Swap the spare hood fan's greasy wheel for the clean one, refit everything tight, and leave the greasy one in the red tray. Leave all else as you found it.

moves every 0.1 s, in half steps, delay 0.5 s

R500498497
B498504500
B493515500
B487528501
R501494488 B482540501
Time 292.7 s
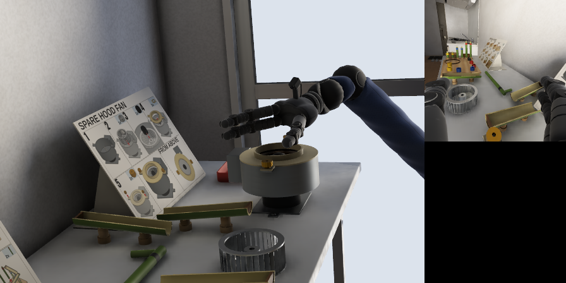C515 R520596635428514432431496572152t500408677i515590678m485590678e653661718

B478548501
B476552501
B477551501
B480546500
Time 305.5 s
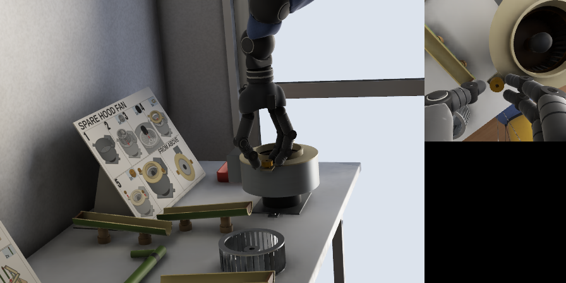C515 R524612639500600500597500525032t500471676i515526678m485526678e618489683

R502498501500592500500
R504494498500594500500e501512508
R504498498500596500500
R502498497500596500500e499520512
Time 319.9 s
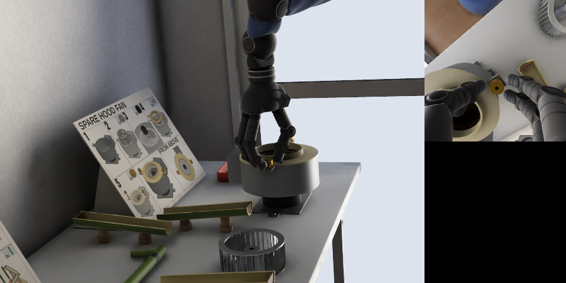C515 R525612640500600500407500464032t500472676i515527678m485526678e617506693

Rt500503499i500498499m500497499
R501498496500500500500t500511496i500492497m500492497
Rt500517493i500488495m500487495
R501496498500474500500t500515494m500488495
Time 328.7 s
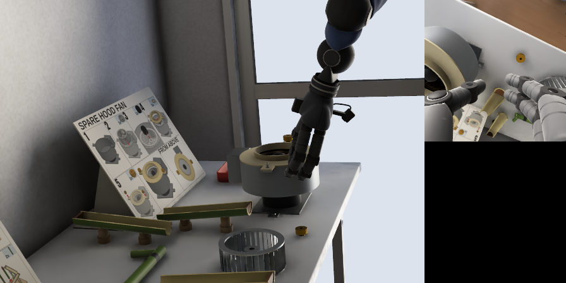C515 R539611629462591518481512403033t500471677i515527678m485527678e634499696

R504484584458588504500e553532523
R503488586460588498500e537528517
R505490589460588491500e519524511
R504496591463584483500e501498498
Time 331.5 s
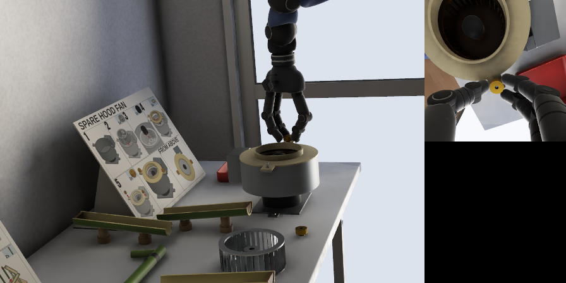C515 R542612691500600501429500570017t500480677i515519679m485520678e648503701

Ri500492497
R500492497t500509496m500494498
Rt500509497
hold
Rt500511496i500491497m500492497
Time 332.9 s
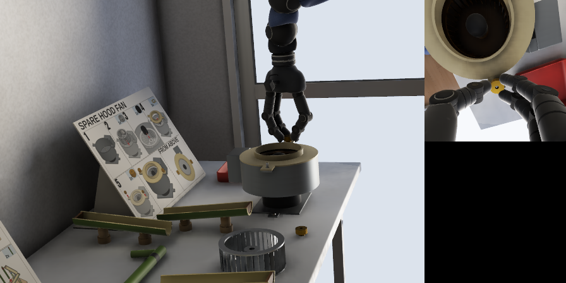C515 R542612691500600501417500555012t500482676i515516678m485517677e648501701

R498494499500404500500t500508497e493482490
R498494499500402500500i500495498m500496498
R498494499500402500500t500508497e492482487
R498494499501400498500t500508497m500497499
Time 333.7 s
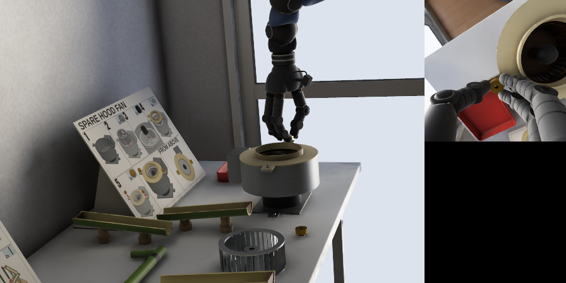C515 R542612692500600500434500425013t500481676i515516678m485517677e647493696

R498494496500402500500
R498494496500404500500
R499494494500404500500
R499494494500404500500e494502498
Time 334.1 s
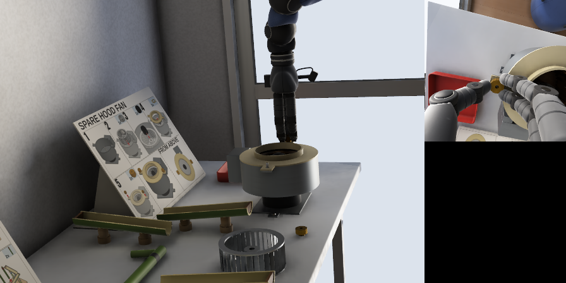C515 R542612692500600500502500400013t500481676i515517678m485517678e646488692

R499494494500406500500e495508504
R499496494498404499500e495508504
R499494494500404500500e494504501
R502494494500404500500e496504502
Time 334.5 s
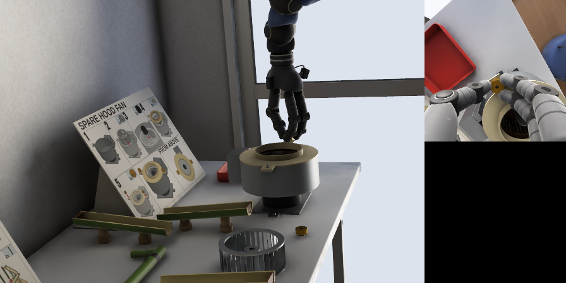C515 R541612692500600501568500426013t500482676i515517678m485517678e645484690

R502494494500406500500e498504503
R501496496500406500500e496506502
R503496495500404500500m500495498e498506503
R503494495500406500500e498506503
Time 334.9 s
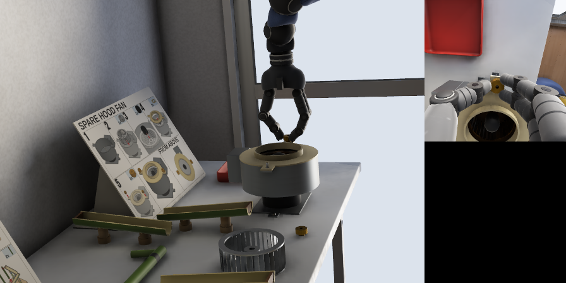C515 R541612692500600500599500489013t500482676i515517678m485518678e644485689

R502496497500432500500e498510506
R502496497500466500500i500494498e499518512
R501494498500488500500t500503499i500497499m500498499e500522514
R501496498t500499500i500501500m500501500e500522514
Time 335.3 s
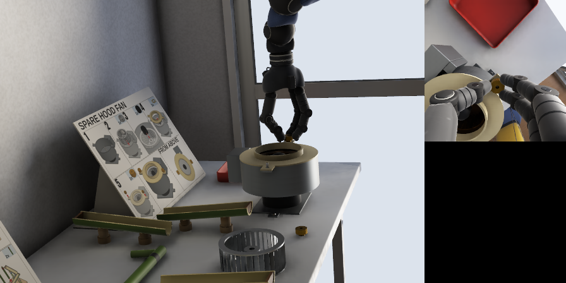C515 R541612691500600500583500556013t500482676i515517678m485518678e645484689

R500496497500528500500t500498500i500502500m500502500e498524516
R498496499500568500500t500497500i500503500m500503500
R498496499502592501500t500496500i500504500m500504500
R501498498503600500500t500493500i500508500m500507500e498526516
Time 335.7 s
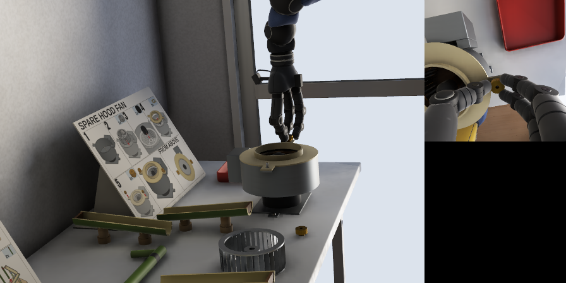C515 R541612691500600500553500585013t500482676i515517678m485518678e645487691

R501498498500600500500m500507500
R498496499500600500500m500504500e500526514
R502498501500600500500t500498500i500502500m500501500
R501498498502600501500e499522512
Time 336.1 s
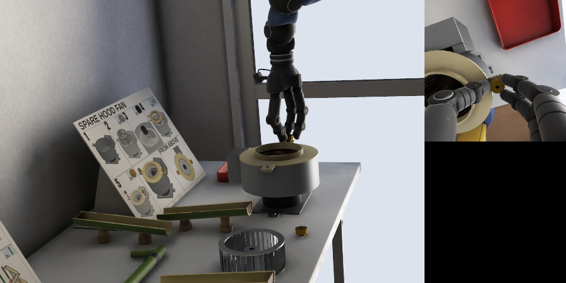C515 R541612691500600500577500564019t500479676i515520678m485521678e646492695

R503498500502600501500
R503496500500598500500
R503498500500600500500e498524513
R503498500500596500500
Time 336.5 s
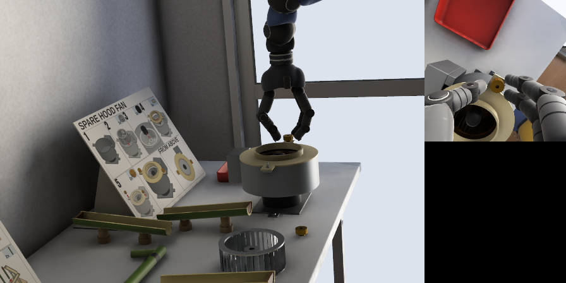C515 R541612692500600500600500495032t500473676i515527678m485527678e647496697

R502496497502596501500e499518509
R504496498500596500500
R502496497500596500500
R502498497500596500500e499518509
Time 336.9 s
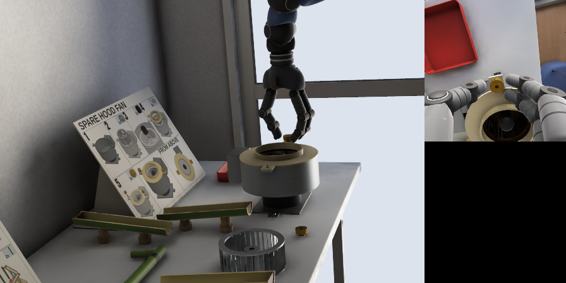C515 R541612692500600500570500428032t500472676i515527678m485527678e648501700

R502498497502594501500
R502496497502594501500
R503496495500596500500e500518507
R503496495500596500500
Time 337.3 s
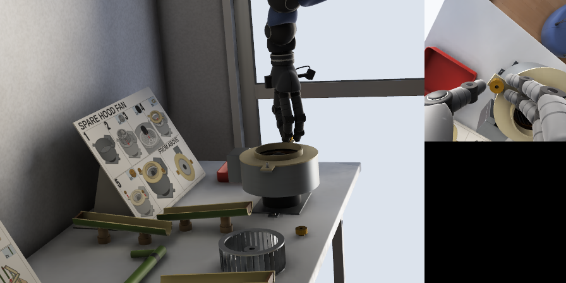C515 R542611692500600500505500400032t500472676i515527678m485527678e648505702

R502498494500596500500
R502498494500596500500e498514506
R501498496500596500500
R499494494502596501500
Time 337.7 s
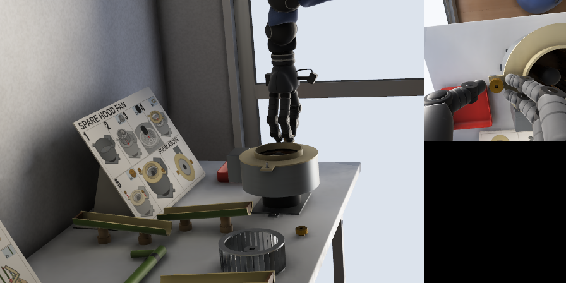C515 R542612692500600501438500422032t500472676i515527678m485527678e649508704

R501496496502596501500t500505500i500495500m500495500e498516506
R501498496500594500500m500490500
R501496496500596500500i500495500m500495500e498514506
R501498496502572501500t500505500i500495500m500495500
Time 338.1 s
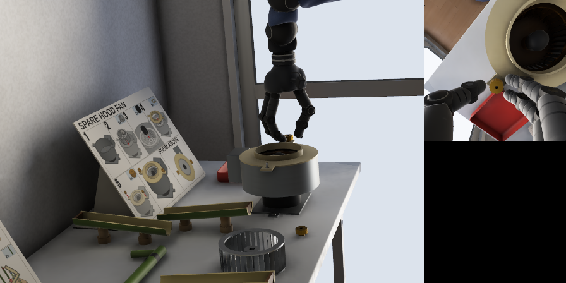C515 R542612692500600500402500482032t500472676i515527678m485527678e649510705

R501498496502532501500t500505500i500495500m500497500
Rt500502500i500499500m500499500
Rt500506498i500495498m500494498
R500496497500500500500t500511495i500491496m500489496
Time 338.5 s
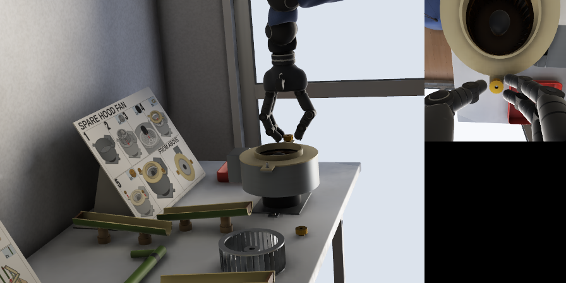C515 R542612691500600500414500551023t500476676i515523678m485521678e648513706

Rt500513494i500489496m500488495
R500496497500492500500i500492497m500489496
R501496498500456500500t500513495i500493498m500489496
R501494498500422500500i500493498m500489496e502492497
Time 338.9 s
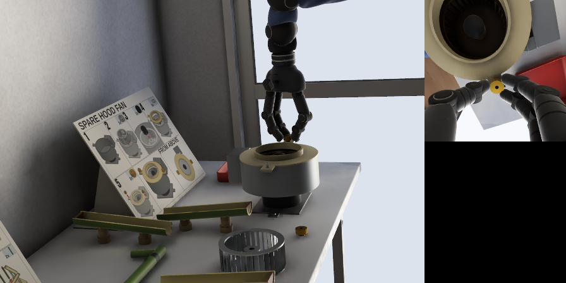C515 R542612691500600501428500569017t500479677i515519678m485519678e648513706

R501494498500408500500t500515494i500491497m500487495
R500494500498404499500t500517493i500490497m500486495e498492496
R500494500498404499500i500491497
R500494500500404500500t500516493m500487495e499488494
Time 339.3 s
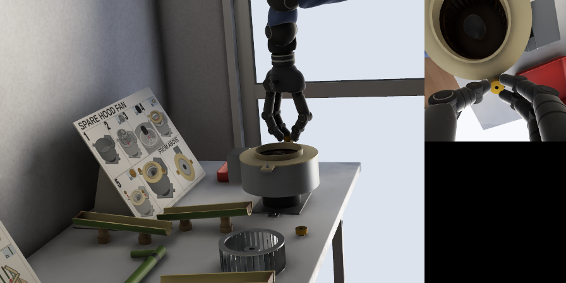C515 R542612691500600501424500565013t500481675i515516676m485517677e648513706

R500496500500404500500i500492497
R498494499500404500500t500514494i500493497m500488496e496488495
R498494499500404500500m500489496
R498496499501406498500i500494498e495488494
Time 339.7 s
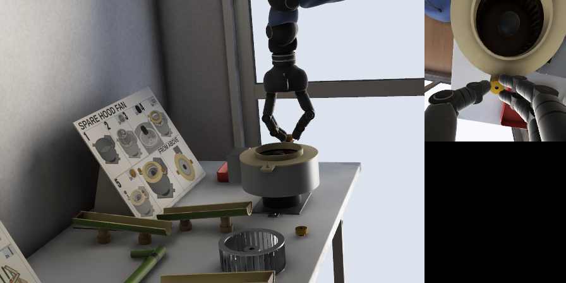C515 R542612692500600500400500502012t500481676i515515677m485516677e649511705

R498496499501404498500t500514495
R497494498500404500500e496486492
R497496498500404500500t500513495
R497496498500406500500m500490496e496486492
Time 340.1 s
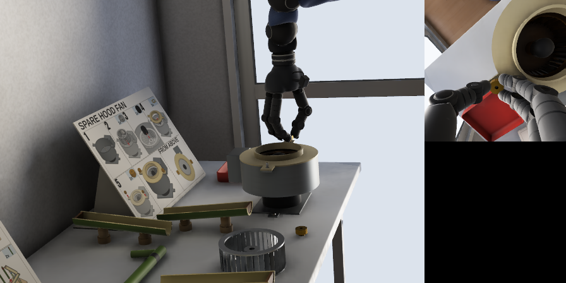C515 R542612692500600500423500436012t500481676i515515677m485516678e649508704

R497496498500404500500t500512495i500494498
R498496496500402500500t500511495i500495498m500491496
R496496495500402500500t500510496m500491497e494484491
R496496495500400500500
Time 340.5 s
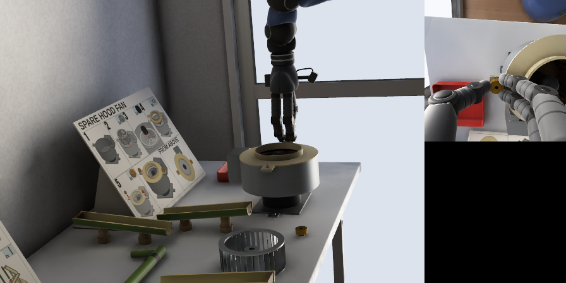C515 R542612692500600500483500401012t500481676i515516677m485516678e648505702

R497496493500400500500t500511496i500494498m500490497
R499496494500402500500e495482489
R499496494500400500500
R500496493500402500500m500490496
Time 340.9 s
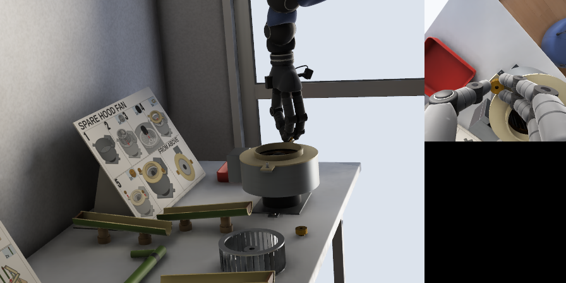C515 R541612692500600500553500415012t500481676i515516677m485517678e647501700

R502496494500400500500t500510496e497484490
R502496494500400500500t500509496i500494498
R502496494500400500500e496480488
R502496494500400500500
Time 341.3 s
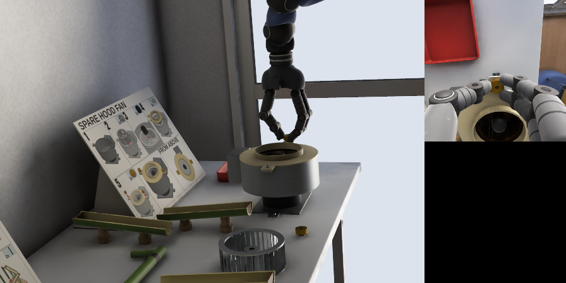C515 R541612692500600500596500473012t500482676i515516677m485517678e646496697

R503496495500410500500
R502496497500444500500
R502496497500478500500t500507497i500496498m500493497e500514507
R500496497500492500500t500502499i500499499m500498499e500524514
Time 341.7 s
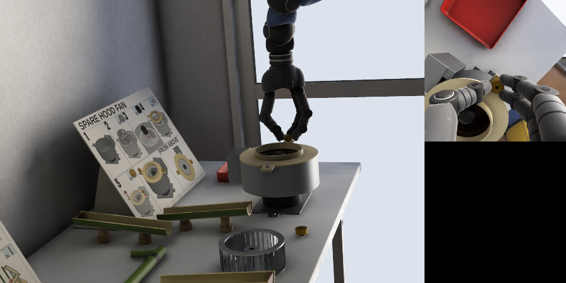C515 R541612691500600501589499546012t500482676i515517677m485517678e646492695

R500496497500504500500t500499500i500501500m500501500e502534521
R500496497500544500500t500498500i500502500m500502500e503538524
R498496499500582500500t500497500i500504500m500503500
R498496499500598500500t500496500i500505500m500505500
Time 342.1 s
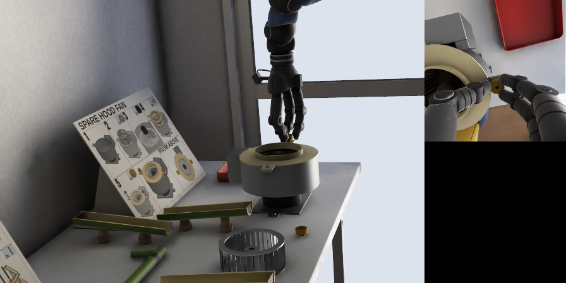C515 R541612691500600501554499584012t500482676i515516677m485517678e646490694

R501496498502600501500t500492501i500508501m500507500e500526514
R501498498502598501500t500494501i500508501m500507500
R501498498500594500500i500505501m500504500e499518509
R500498500500590500500i500502500m500501500e497504500
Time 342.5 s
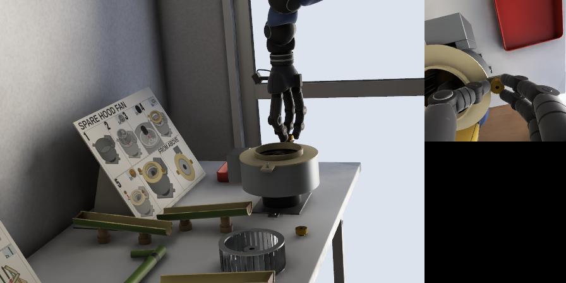C515 R541612691500600501570500572017t500480676i515518677m485520678e647497698

R500496500502590501500m500499500
R501496498502592501500e501516508
R503498500500596500500
R503498500500596500500e499520512
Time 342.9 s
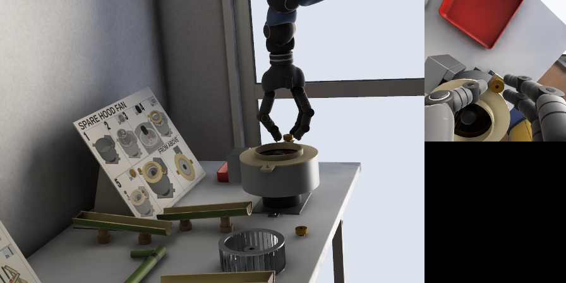C515 R541612692500600500600500507031t500473677i515526678m485527678e647501700

R503496500502596501500
R504496498502594501500e501518508
R502498497500596500500
R502498497500596500500e499520509
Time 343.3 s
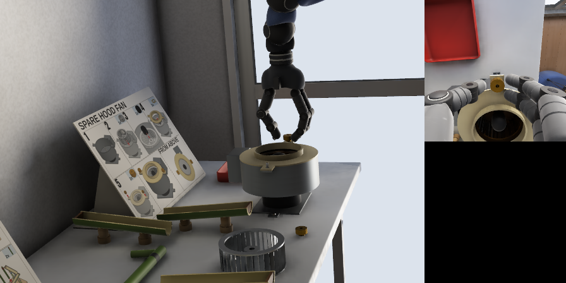C515 R541612692500600500581500442032t500472677i515527678m485527678e647503701

R504496498500596500500
R504496498502596501500e501516508
R502498497502598501500
R502496494500598500500e498516506
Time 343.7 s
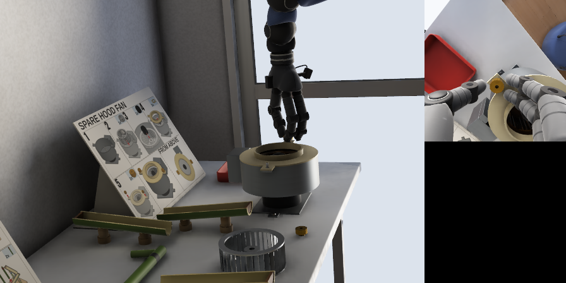C515 R541612692500600501523501403032t500472677i515527678m485527678e648506703

R503498495500596500500
R502496494502596501500e500516507
R502498494502596501500
R501496496500594500500e498514506
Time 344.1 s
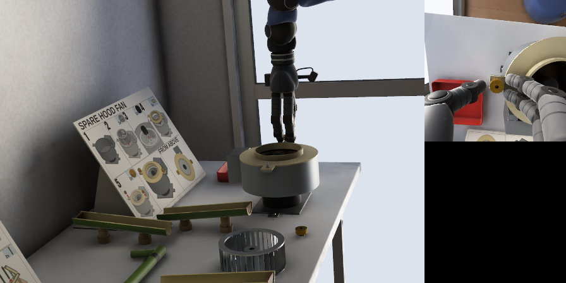C515 R542612693500600501453501412032t500472677i515527678m485527678e649509704

R501498496500592500500
R501496496500590500500t500504500i500497500m500497500e500500500
R501498496502592501500t500505500i500490500m500495500
R499496494502594501500t500505500m500495500e500506503
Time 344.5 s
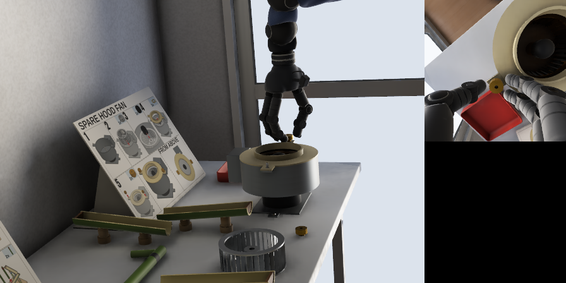C515 R542612692500600501407500464032t500472677i515527678m485527678e649512706

R501498496500578503500t500505500i500495500m500495500
R501496496499540502500t500505500i500497500m500495500
Rt500501500i500499500m500499500
Rt500506497i500495498m500496498
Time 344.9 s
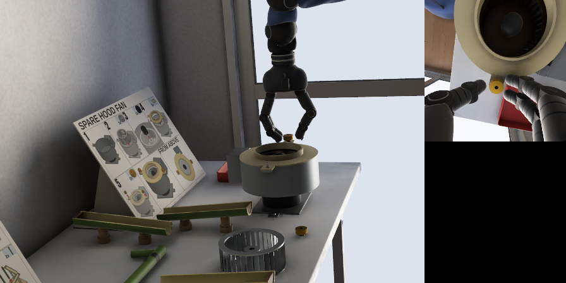C515 R542612692501600500405500532029t500474677i515526678m485525678e648513706

Rt500510495i500491497m500493497
Rt500511496m500492497
R500496497501496498500t500511496i500491497m500492497
R501494498501464498500
